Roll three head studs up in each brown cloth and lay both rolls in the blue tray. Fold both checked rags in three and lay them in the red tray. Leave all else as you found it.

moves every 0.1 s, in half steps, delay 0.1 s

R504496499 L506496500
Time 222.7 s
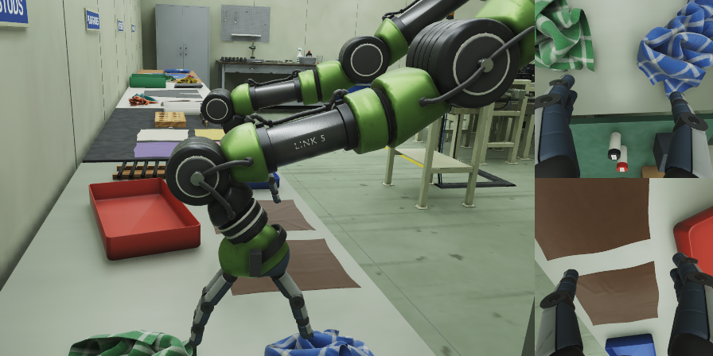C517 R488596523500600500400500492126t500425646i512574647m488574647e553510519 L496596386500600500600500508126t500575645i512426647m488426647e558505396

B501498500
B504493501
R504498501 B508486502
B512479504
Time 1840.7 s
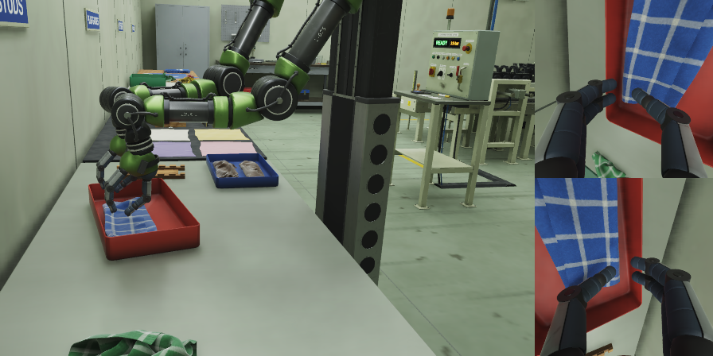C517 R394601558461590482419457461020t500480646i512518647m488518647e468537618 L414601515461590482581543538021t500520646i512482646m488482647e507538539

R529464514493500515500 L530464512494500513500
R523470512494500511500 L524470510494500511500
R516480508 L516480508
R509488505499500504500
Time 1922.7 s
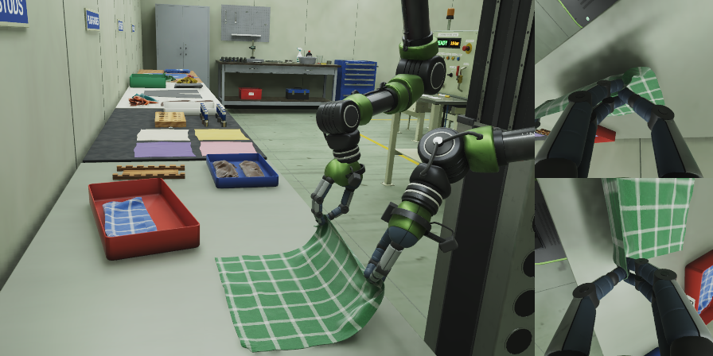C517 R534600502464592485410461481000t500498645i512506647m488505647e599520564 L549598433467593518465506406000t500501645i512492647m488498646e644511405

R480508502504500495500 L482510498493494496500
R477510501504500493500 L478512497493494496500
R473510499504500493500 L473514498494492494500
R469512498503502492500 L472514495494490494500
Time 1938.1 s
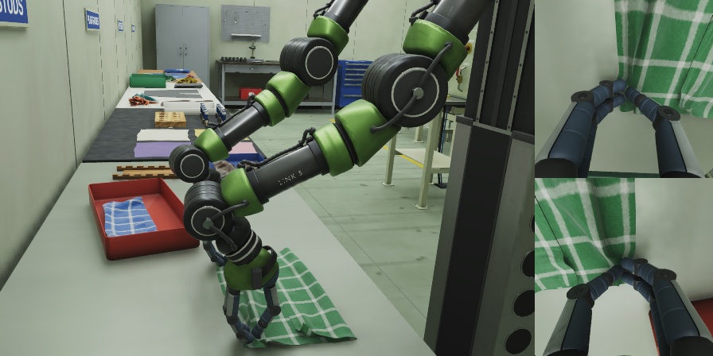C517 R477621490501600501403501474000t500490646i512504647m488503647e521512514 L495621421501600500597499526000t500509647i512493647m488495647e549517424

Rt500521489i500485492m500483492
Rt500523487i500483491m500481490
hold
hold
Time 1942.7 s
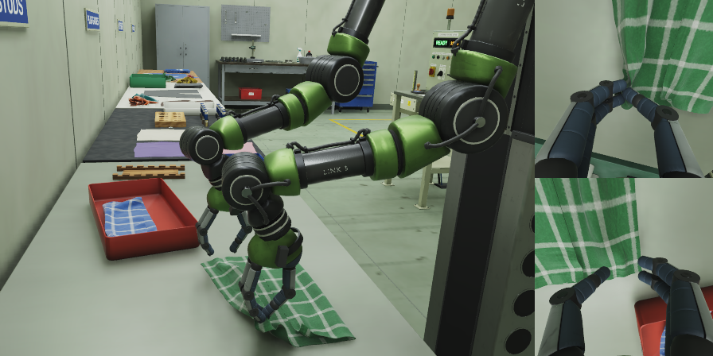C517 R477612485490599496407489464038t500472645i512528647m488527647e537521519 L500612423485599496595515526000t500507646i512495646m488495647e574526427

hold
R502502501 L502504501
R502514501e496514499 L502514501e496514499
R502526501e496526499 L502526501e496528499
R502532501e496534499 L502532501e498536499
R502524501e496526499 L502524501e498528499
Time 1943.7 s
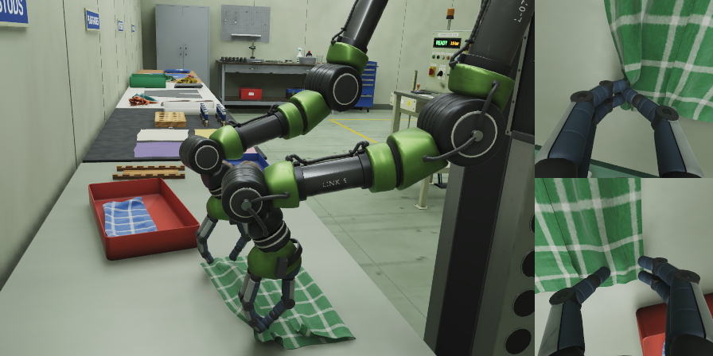C517 R477617484490599496407489464038t500472645i512528647m488527647e536526519 L500617423485599496595515526000t500507646i512495646m488495647e574531427

hold
hold
R502500501501500498500
R502502501501500496500
R500506500503500492500
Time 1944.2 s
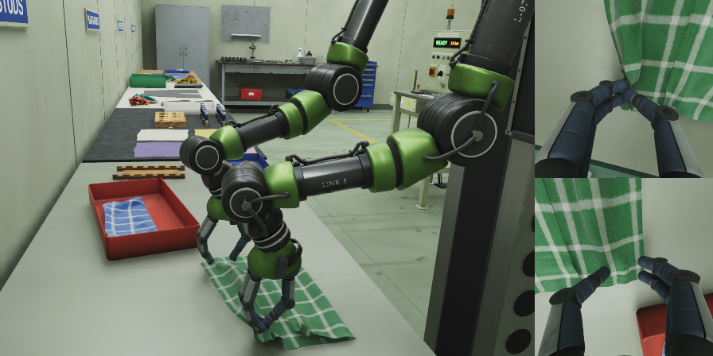C517 R477617484490599496407489464038t500472645i512528647m488527647e536526518 L500617423485599496595515526000t500507646i512495646m488495647e573531427

R500508500503500491500
R498508499503500491500
R498510499503500491500
R498510499504500489500
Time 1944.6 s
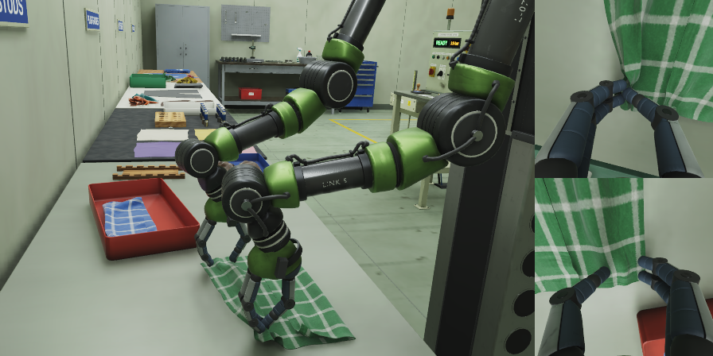C517 R477618484494600498407494463038t500472645i512528647m488527647e532524516 L500617423485599496595515526000t500507646i512495646m488495647e573531427

R500510500504500489500
R500506500503500491500
R502504501503500492500
hold
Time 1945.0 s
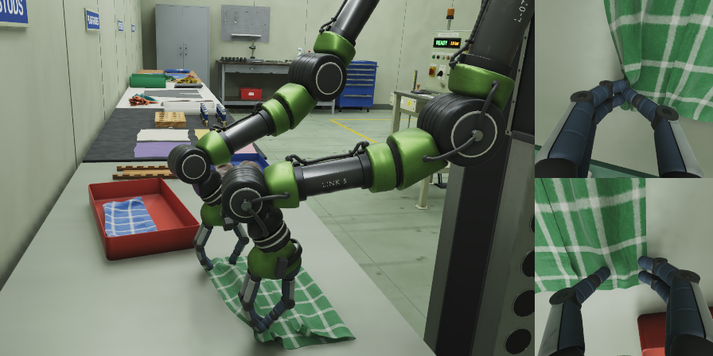C517 R476620484501600500407501463038t500472645i512528647m488527647e524519513 L500617423485599496595515526000t500507646i512495646m488495647e574531427

hold
hold
hold
hold
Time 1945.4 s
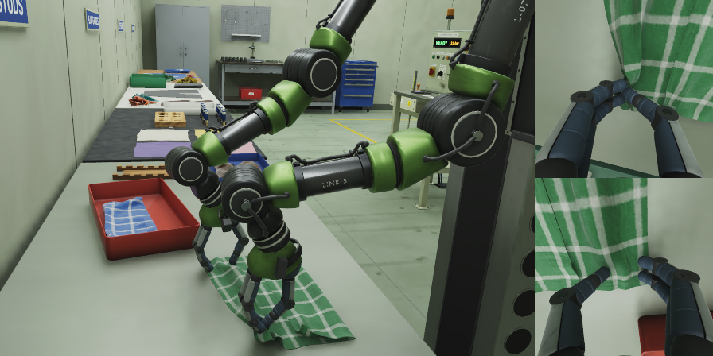C517 R476620484502600500407502463038t500472645i512528647m488527647e523518512 L500617423485599496595515526000t500507646i512495646m488495647e574531427

R502500501
R502502501
R502504501
R504504501
R504504501
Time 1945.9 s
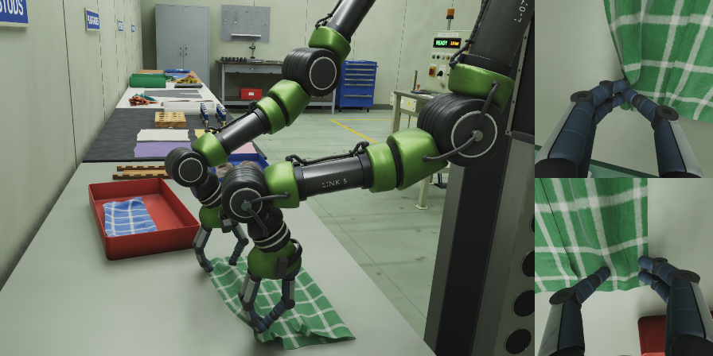C517 R476621484502600500407502463038t500472645i512527647m488527647e523517512 L500617423485599496595515526000t500507646i512495646m488495647e574531427

R503506503
hold
R503504503
R505502504
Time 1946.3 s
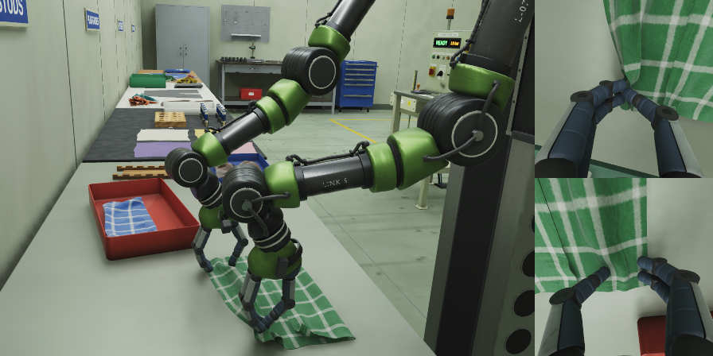C517 R476621484501600500407501463037t500472645i512526646m488526646e522517511 L500617423485599496595515526000t500507646i512495646m488495647e573531427

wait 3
Rm500502501
hold
hold
Rt500504501i500496501m500496501
R507502504t500504500
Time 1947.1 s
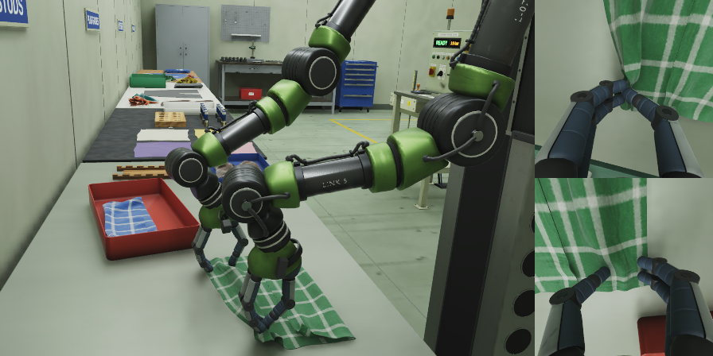C517 R476621484502600500407501463037t500472645i512527646m488526646e522517512 L500617423485599496595515526000t500507646i512495646m488495647e573531427

R511504506t500505500i500495500m500496500
R513504506t500506500i500495500m500495500
R515502505i500495500m500495500
R515502505t500505500i500495500
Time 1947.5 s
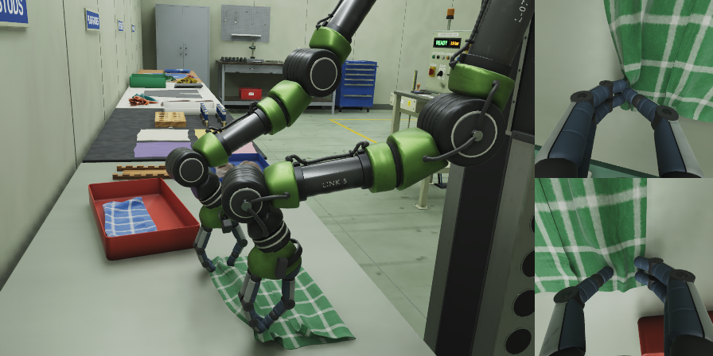C517 R476621484501600500407501463027t500478646i512522646m488522646e523518512 L500617423485599496595515526000t500507646i512495646m488495647e573531427

R513502504t500506500i500496501m500496501
R513502506t500506500i500496501m500496501
R513502506t500505500i500496500m500496500
R513504506t500506500i500495500m500495500
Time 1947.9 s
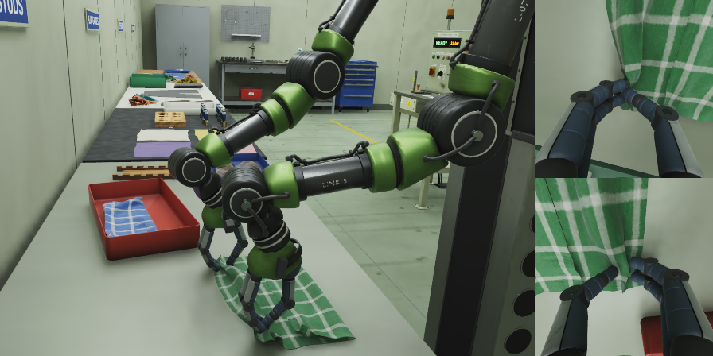C517 R478621485502600500407501463014t500485646i512516647m488516647e525519513 L500617423485599496595515526000t500507646i512495646m488495647e573531427

R511504506t500506500i500495500m500495500
R511504506t500506499i500495500
R513504506t500506499i500495500m500496500
R513504506t500502499i500497500m500495500
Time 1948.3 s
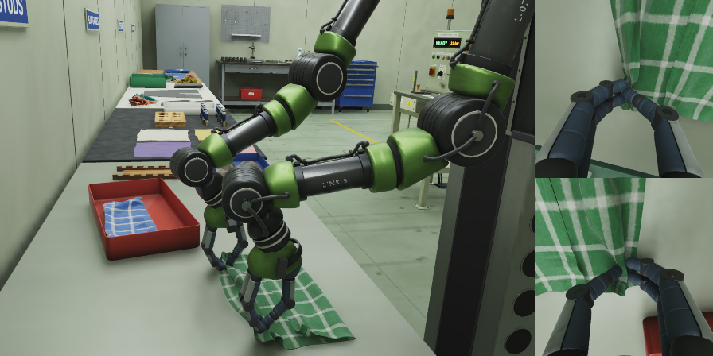C517 R479621485502600500407502463005t500490646i512512647m488511646e527520514 L500617423485599496595515526000t500507646i512495646m488495647e573531427

R513504506i500499500m500495500
Rm500495500
Rm500495500
Rt500501500m500495500
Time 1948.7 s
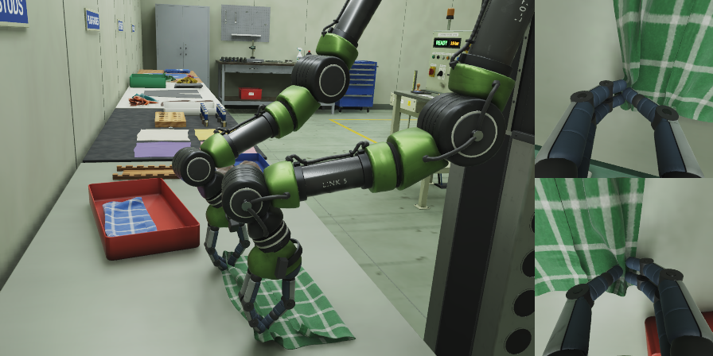C517 R480621486502600500407502463002t500490646i512512647m488507647e528521514 L500617423485599496595515526000t500507646i512495646m488495647e573531427

R506502502m500494500
Rt500506497i500495498m500496498
R506504502t500515493i500488495m500490495
Rt500522488i500482492m500485491
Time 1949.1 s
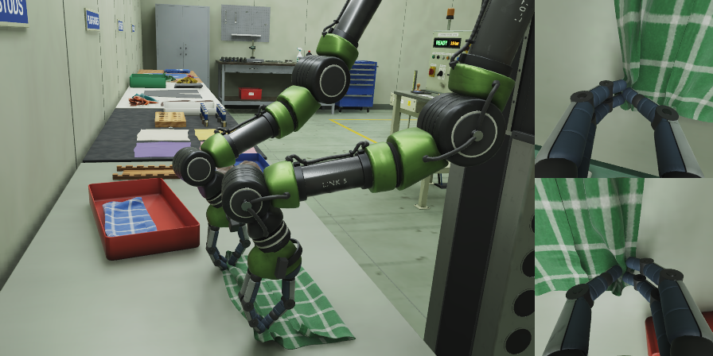C517 R480621486502600500407502463001t500489646i512511647m488503647e528522515 L500617423485599496595515526000t500507646i512495646m488495647e573531427

Rt500523488i500482492m500484491
hold
hold
R503500503499500502500
R503496503499500504500
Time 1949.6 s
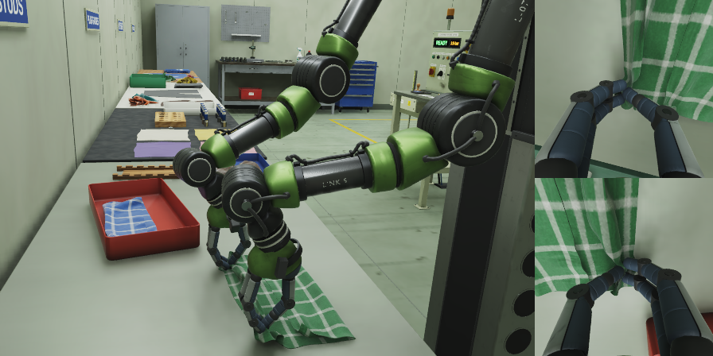C517 R480621486502600500407502463000t500491645i512508646m488503646e528521514 L500617423485599496595515526000t500507646i512495646m488495647e573531427

R503494503499500508500 L502498501
R505490504499500510500 L502496501
R506486502498500512500 L504494501
R508482503496500511500i500485493 L504492501499500502500
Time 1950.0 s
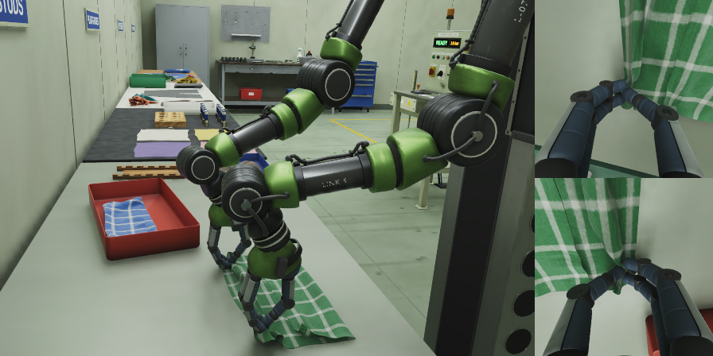C517 R480620486498600499407498463000t500493645i512507645m488503646e533524517 L500616423485599496595515526000t500507646i512495646m488495647e574531427

R509480503496500513500 L506490502499500504500
R511478504495502515500t500520489 L508488503498500506500
R515478507495502515500 L509484503497500508500
R516476508495502515500 L512480502497500508500
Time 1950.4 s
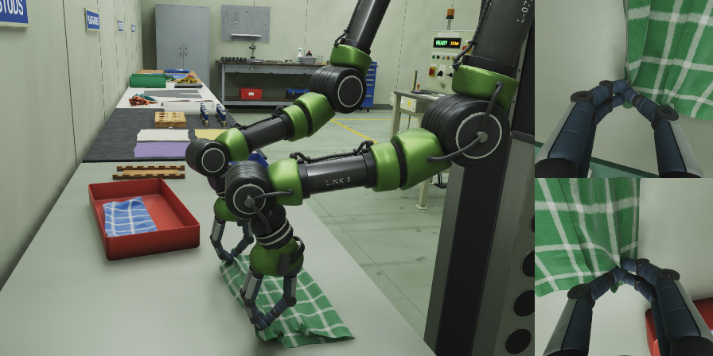C517 R481617486490599497407490464000t500493644i512505645m488503646e541528521 L501615423483598495595518526000t500507646i512495646m488495647e576532428

R518476508493502515500 L516478503497500509500
R520476509493502515500 L518478504497500509500
R524478510494504513500 L522480505499498510500
R526480511496504511500 L523482506499498508500
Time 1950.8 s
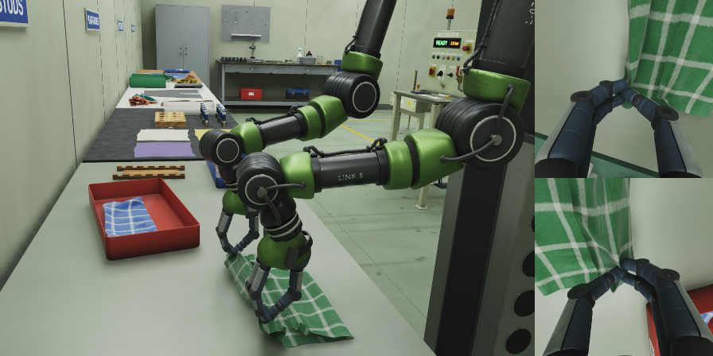C517 R484613487483598494408482466000t500493644i512505645m488503646e550531526 L503611424478597494594523526000t500507646i512495646m488495647e583533428

R528482511497504509500 L527484507497498508500
R530486510497504508500 L529486508498498506500
R528488509498504506500 L527488507498498506500
R525492508499504504500 L523490506
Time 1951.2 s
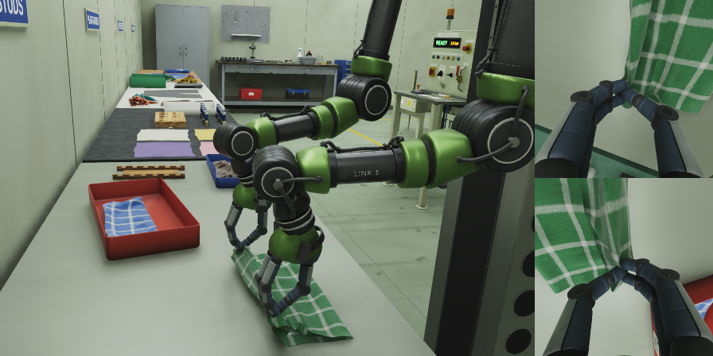C517 R488611489478597493408477468000t500493644i512505645m488503646e556532529 L506609424475597493593526527000t500507646i512495646m488496647e588534429

R516494508
L509496503499500502500
hold
hold
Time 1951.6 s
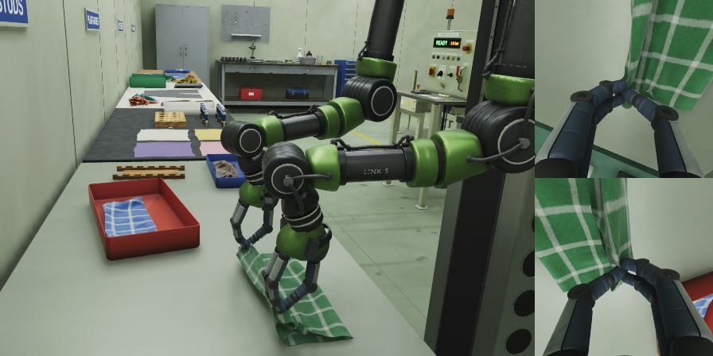C517 R490610490477597493408476469000t500493644i512505645m488503646e559533531 L509608425474596492592527527000t500507646i512495646m488496647e592534429

hold
R508498503 L510500501
R515498505 L518500504
R525500506 L530500506
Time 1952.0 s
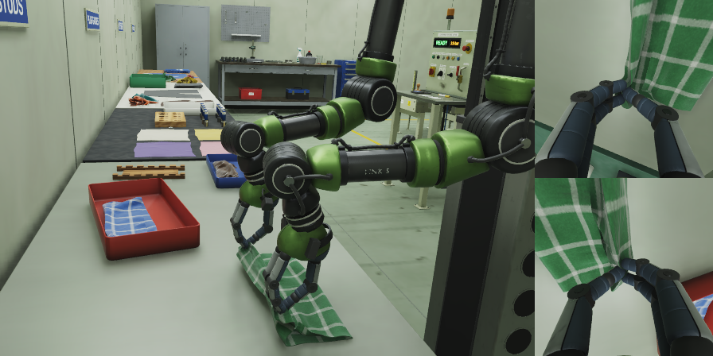C517 R490610490477597493408476469000t500493644i512505645m488503646e560533531 L509609425474596492592527527000t500507646i512495646m488496647e592534429

R533500509499502502500 L537500508501500498500
R539500511 L543502510
R540500513 L545504511
R538502513501502498500 L543506510499500496500
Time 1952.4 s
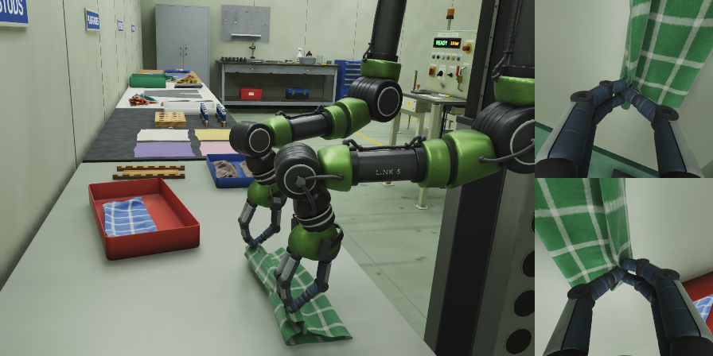C517 R495610491477597493408475470000t500493644i512505645m488503646e564534533 L514609426474596493592527527000t500507646i512495646m488496647e597534429

R535504514501502496500 L544508508
R534508513502504494500 L541510509500500494500
R532512513502504494500 L541512509503500492500
R530514512502502494500 L537514508503500492500
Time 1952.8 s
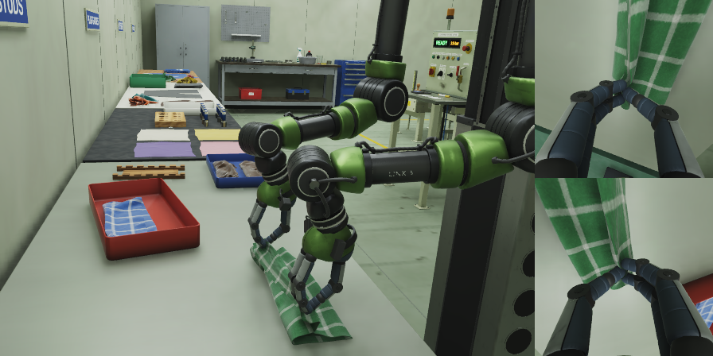C517 R501611493478597494407477471000t500493644i512505645m488503646e568534535 L521610428477597493593525527000t500507646i512495646m488496647e602534429

R526514511503502492500 L535516507503500492500
R524514510503502492500 L532518506503500491500
R520514509503502491500 L526518504503500491500
R518514508503500491500 L522518505504500489500
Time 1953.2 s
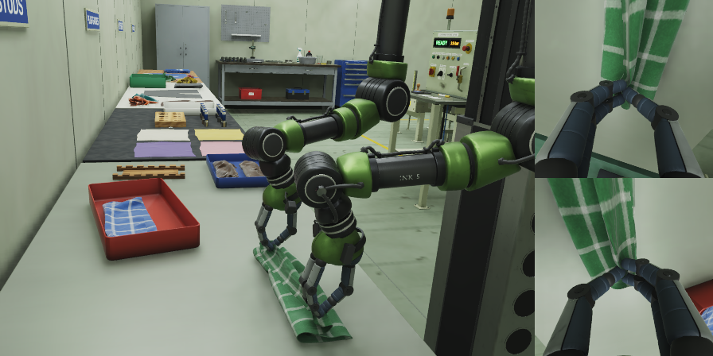C517 R505614494483598495406482472000t500493644i512505645m488503646e569534536 L527613429482598495594519528000t500507646i512495646m488496647e604533429

R515514507503500491500 L518516504502500488500
R513512506503500492500 L512514502501500490500
R509510505502500494500 L511512499501500492500
hold
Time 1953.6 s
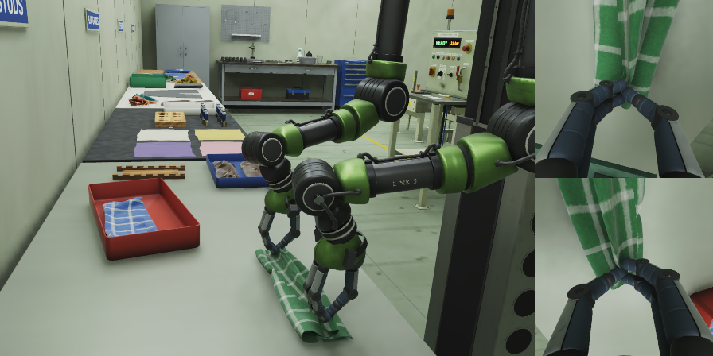C517 R507616495487599496405487472000t500493644i512505645m488503646e568534536 L529616430487599496595514528000t500507646i512495646m488496647e602534429

L504504499
hold
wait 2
R497496501 L501498498
R496492501499500502500 L500496500499500502500
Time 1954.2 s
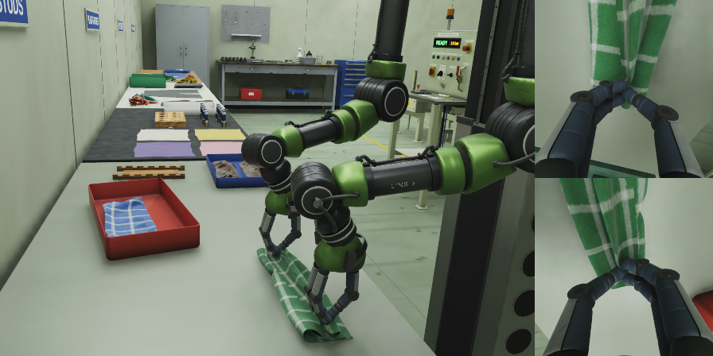C517 R507616495488599496405487472000t500493644i512505645m488503646e568534536 L529616430488599496595513528000t500507646i512495646m488496647e602534429

R492486497498500506500 L500492500
R489484494497500508500 L499490502499500504500
R487484494497500509500 L497492501499500504500
R487488494497500508500 L497494501499500504500
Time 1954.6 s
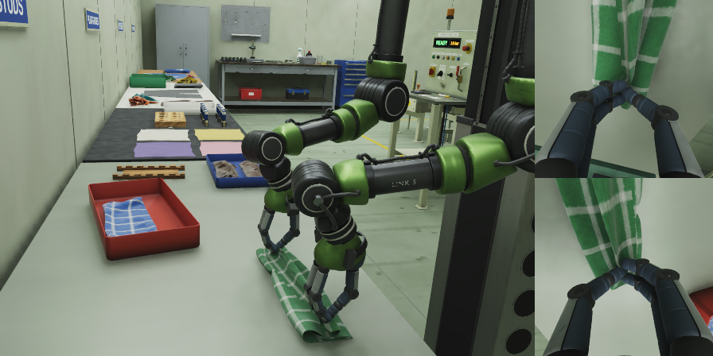C517 R506614494485599496405485472000t500493644i512505645m488503646e568534536 L529615430487599496595514528000t500507646i512495646m488496647e602534429

R487492496 L496496501
R487498496 L496498499
R487502496501500498500 L496500499500500500500
R487504496501500496500 L496504499501500498500
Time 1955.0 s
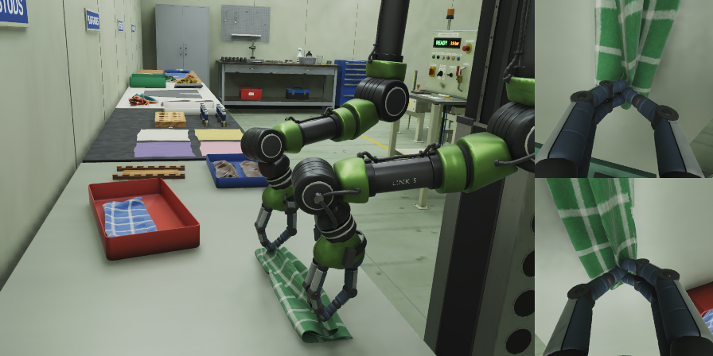C517 R504613493483598495406482472000t500493644i512505645m488503646e568534536 L528615430486599496595515528000t500507646i512495646m488496647e602534429

R489506496
R492506499501500496500 L498504499
hold
hold
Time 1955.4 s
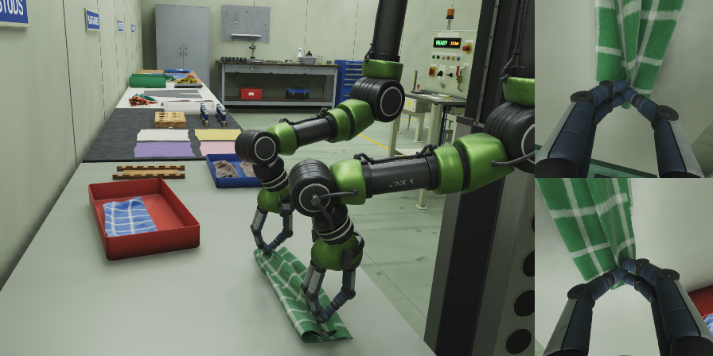C517 R502614493485599495405484472000t500493644i512505645m488503646e565534534 L527616430487599496595514528000t500507646i512495646m488495647e601534429

hold
R502500501
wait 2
R502502501t500517490i500490495m500487493 L502500501501500498500t500480488i500514493m500515492
R504504501503500499500t500505496i500499498m500498497 L504502501t500493494i500503497m500503496
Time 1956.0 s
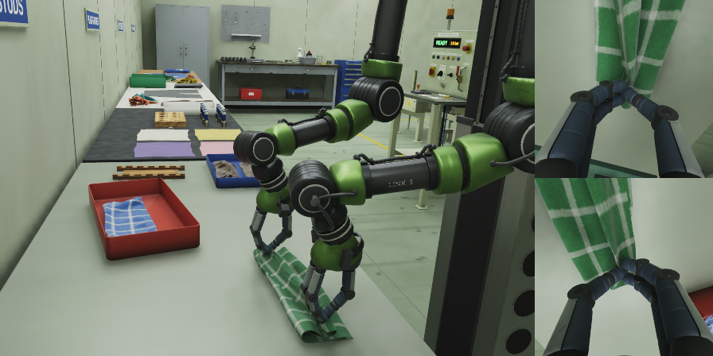C517 R502615493486599495405485472000t500493644i512505645m488503646e564534533 L527616430487599496595514528000t500507646i512495646m488495647e601534429

R508506503t500492500i500510501m500511500 L506504502501500496500t500508499i500490500m500490500
R511506504503500497500t500487501i500514502m500513501 L508504501t500513501i500486501m500486501
R513506504501500496500t500486502i500514502m500516501 L510504501501502496500t500514501i500485501m500485501
R515506505501500496500t500492501i500507501m500509501 L510502501t500508501i500492501m500492501
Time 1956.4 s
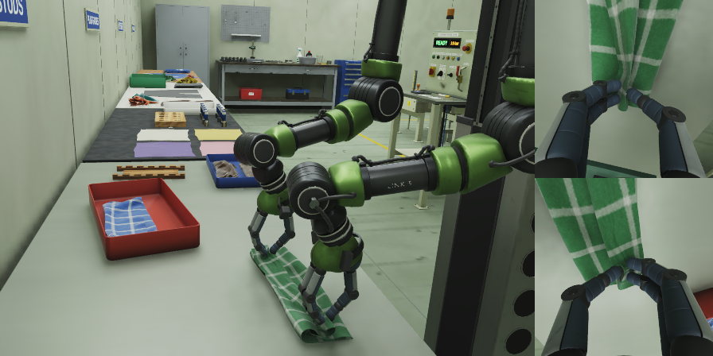C517 R503616493486599497405486472012t500484645i512515646m488513646e564534533 L528616430488599496595512528013t500515645i512486646m488486646e600534429

R515504505 L512502502i500497500m500497500
R515504505 L512502502501500498500
R515502505501500498500t500501500 L514500502i500501500
R517502506 L514500502
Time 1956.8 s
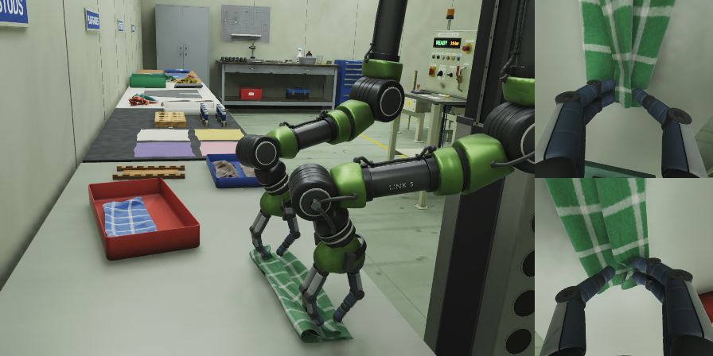C517 R505617494488599497405488472023t500479645i512519646m488519646e565534534 L529617430490599497595511528023t500521646i512480646m488481647e601534429

R520500504 L516500503t500499500
R522500505 L516500503
R523500506 L518500504
R525500508 L520498504
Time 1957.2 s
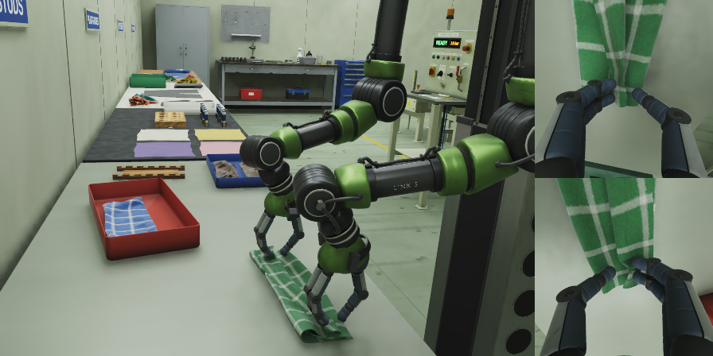C517 R508617495489599498405488472022t500480645i512519646m488519646e567534535 L532617431490599497595510528022t500520646i512481647m488481647e603533429

R527500509501500498500 L522498505
R527500509 L522498505
R528500509 L522498505
R528500509500500500500 L522498505
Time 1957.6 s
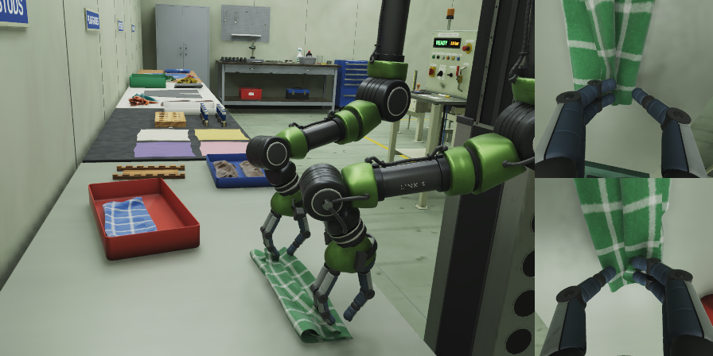C517 R512617496489599498405489472022t500480645i512519646m488519646e570534537 L535617432490599497595510528022t500520646i512481646m488481647e606533429

R528498509499500502500 L523498506499500502500
R528498509 L523498506
R528496509499500504500 L522498505
R527496507 L522496505499500502500
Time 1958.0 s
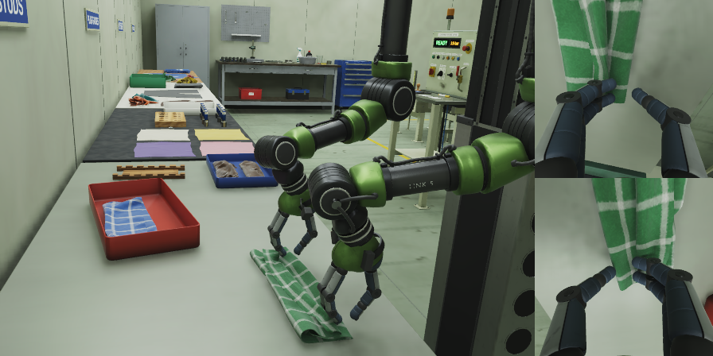C517 R516617497489599498405489472022t500480645i512519646m488519646e573534539 L538617432489599497595511528022t500520646i512481646m488481647e609533429

R527494507499500504500 L520496504499500504500
R526494504498500506500 L517492506498500506500
R526492504498500506500 L517492506497500508500
R524490504498500506500 L515490505497500508500
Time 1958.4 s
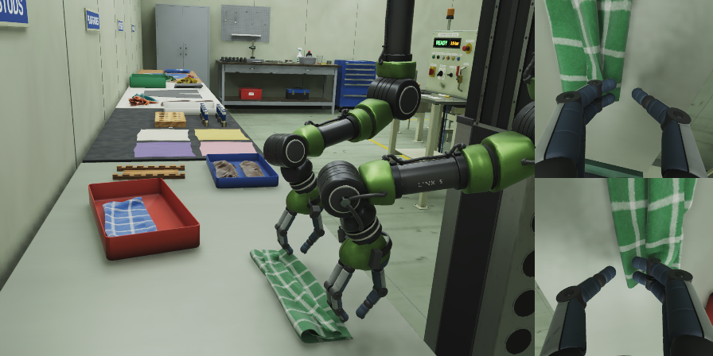C517 R519616498486599497405486472022t500480645i512519646m488519646e577533542 L540616433487599496595513528022t500520646i512481646m488481647e612532429

R518488502497500508500 L511488506497500508500
R515486501497500508500 L509486505497500508500
R508484496497500509500 L503484505497500508500
R504482495497500509500 L498482506499500510500
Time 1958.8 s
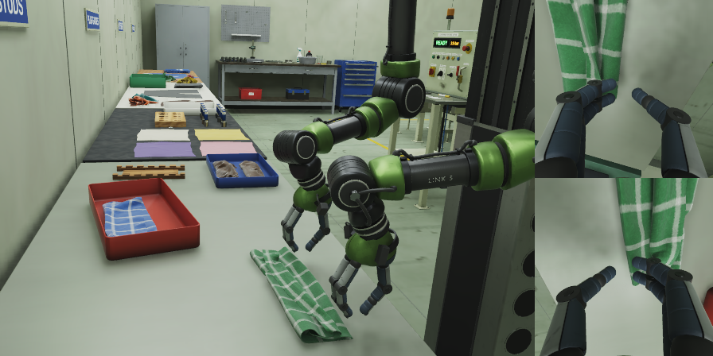C517 R522614498483598496406482472022t500480645i512519646m488519646e581533545 L542614434483598495595517528022t500520646i512481646m488481647e616531428

R501480490496500511500 L494480506498500512500
R498478487496500511500 L490478505498500512500
R497476482496500511500 L484476505496500511500
R494476481496500511500 L480474504496500511500
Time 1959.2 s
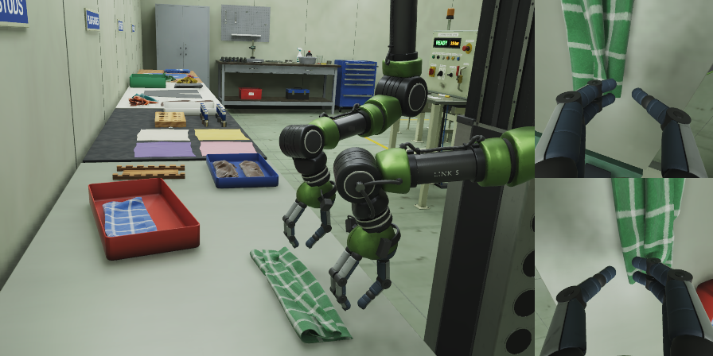C517 R522611496476597494407476473022t500480645i512519646m488519646e583532548 L540611434477597493593524527022t500520646i512481646m488481647e620530427

R492476480497500509500 L480476504497500509500
R491480482497500508500 L482480504497500508500
hold
L493492502
